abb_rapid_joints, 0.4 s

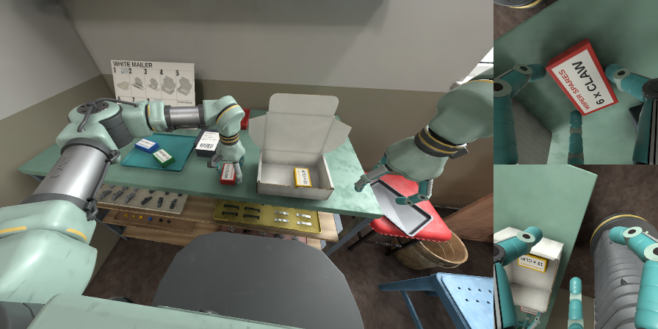R joints 112 65 -95 128 -118 113 41, 397 -300 148, 14 0 -99, -96 26 -14, 89, tips 0 -52 147, 45 26 146, -45 26 147. L joints 91 28 -95 98 -122 103 131, 503 109 25, 0 0 -100, -4 100 0, 80, tips 0 48 147, 42 -24 147, -41 -24 147. Torso joints 254. Base. Head 7 46. Camera 105 8 490, 69 8 -72, 12 -99 0
T_ROB_R: MoveAbsJ [112.4,64.6,-95.1,127.8,-117.5,112.8,41.0], vmax, fine, tool0;
T_ROB_R: g_MoveTo 88.6;
T_ROB_R: Set_thumb [0.0,-52.4,146.7];
T_ROB_R: Set_index [45.3,26.0,146.3];
T_ROB_R: Set_middle [-45.3,26.0,146.7];
T_ROB_L: MoveAbsJ [91.4,27.8,-94.9,98.2,-122.0,103.3,130.5], vmax, fine, tool0;
T_ROB_L: g_MoveTo 79.9;
T_ROB_L: Set_thumb [0.0,47.9,147.2];
T_ROB_L: Set_index [41.6,-24.3,147.1];
T_ROB_L: Set_middle [-41.4,-23.7,147.1];
Set_torso [253.8];
Set_base [0.0,0.0,0.0];
Set_head [6.7,46.1];

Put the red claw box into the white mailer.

T_ROB_R: g_MoveTo 88.9;
T_ROB_R: Set_thumb [0.0,-52.6,146.7];
T_ROB_R: Set_index [45.4,26.7,146.3];
T_ROB_R: Set_middle [-45.4,26.7,146.7];
T_ROB_L: g_MoveTo 58.8;
T_ROB_L: Set_thumb [0.0,36.5,145.3];
T_ROB_L: Set_index [29.8,-16.8,145.1];
T_ROB_L: Set_middle [-29.8,-17.0,145.2];
Set_base [0.1,0.1,0.0];
